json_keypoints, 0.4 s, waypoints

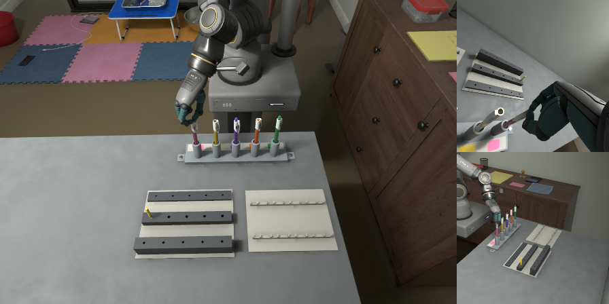R 386 -123 138, 8 -6 -99, 77 -63 10, 0, tips 15 31 90, 16 44 92, 6 38 53. Base. Camera 839 -30 602, -62 -1 -79, 0 100 -2
{"arm": {"points": [376.1, -114.8, 257.7, 378.2, -116.2, 137.3, 393.5, -128.8, 139.4], "thumb": [14.8, 30.5, 90.5], "index": [15.7, 44.1, 92.1], "middle": [5.6, 37.8, 52.8]}, "base": [0.0, 0.0, 0.000]}

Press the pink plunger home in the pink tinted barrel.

{"arm": {"points": [377.0, -115.0, 253.2, 377.8, -116.2, 132.8, 393.5, -129.2, 134.7], "thumb": [16.8, 46.3, 80.6], "index": [19.7, 29.0, 81.2], "middle": [5.6, 37.8, 52.7]}, "base": [0.1, 0.0, 0.000]}
